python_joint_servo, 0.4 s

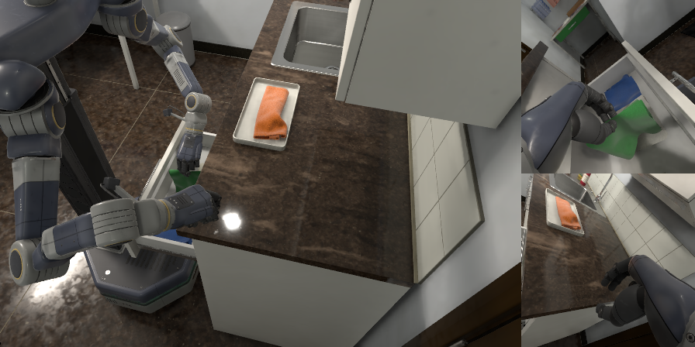R joints 68 56 -46 99 91 -92 -38, 459 -271 1077, 15 21 -97, 55 80 26, 30, tips 15 25 124, 24 69 125, 6 69 125, -10 40 66, -21 39 59. L joints 86 43 -133 106 71 -47 -63, 261 63 768, 0 -13 -99, -1 99 -13, 0, tips 16 -42 123, 23 -57 125, 6 -56 124, -10 -43 56, -22 -42 51. Torso joints 604. Base. Camera 658 -655 1761, -11 61 -79, 97 23 3
right.servo_j([1.180, 0.971, -0.805, 1.720, 1.585, -1.613, -0.658])
right.gripper.move(0.030)
right.move_thumb(0.015, 0.025, 0.124)
right.move_index(0.024, 0.069, 0.125)
right.move_middle(0.006, 0.069, 0.125)
right.move_ring(-0.010, 0.040, 0.066)
right.move_little(-0.021, 0.039, 0.059)
left.servo_j([1.508, 0.755, -2.316, 1.852, 1.243, -0.828, -1.091])
left.gripper.move(0.000)
left.move_thumb(0.016, -0.042, 0.123)
left.move_index(0.023, -0.057, 0.125)
left.move_middle(0.006, -0.056, 0.124)
left.move_ring(-0.010, -0.043, 0.056)
left.move_little(-0.022, -0.042, 0.051)
torso.move(0.604)
base.move(0.000, 0.000, 0.000)

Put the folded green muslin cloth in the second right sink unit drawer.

right.move_thumb(0.015, 0.024, 0.124)
left.servo_j([1.440, 0.672, -2.317, 1.803, 1.110, -0.819, -0.993])
left.move_thumb(0.017, -0.056, 0.117)
left.move_index(0.022, -0.048, 0.122)
left.move_middle(0.006, -0.049, 0.121)
left.move_little(-0.021, -0.041, 0.051)
